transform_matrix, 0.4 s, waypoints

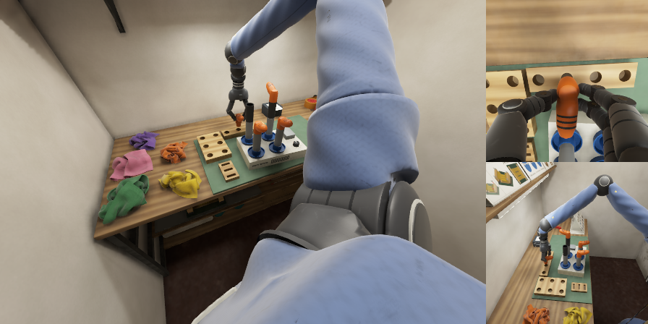R 753 -691 135, 1 0 -100, -48 -88 0, 30, tips 0 -25 176, 15 28 178, -15 26 177. Base. Head -46 44. Camera 113 -67 629, 50 -51 -70, -72 -70 0
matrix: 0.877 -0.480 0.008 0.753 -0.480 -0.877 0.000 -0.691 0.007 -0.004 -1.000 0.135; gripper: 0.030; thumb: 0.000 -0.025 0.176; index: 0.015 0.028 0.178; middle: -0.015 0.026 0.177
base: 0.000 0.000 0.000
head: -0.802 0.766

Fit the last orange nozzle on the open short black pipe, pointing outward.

matrix: 0.435 -0.900 0.007 0.748 -0.900 -0.435 0.003 -0.690 0.001 -0.008 -1.000 0.204; gripper: 0.015; thumb: 0.000 -0.007 0.169; index: 0.015 0.011 0.173; middle: -0.015 0.013 0.173
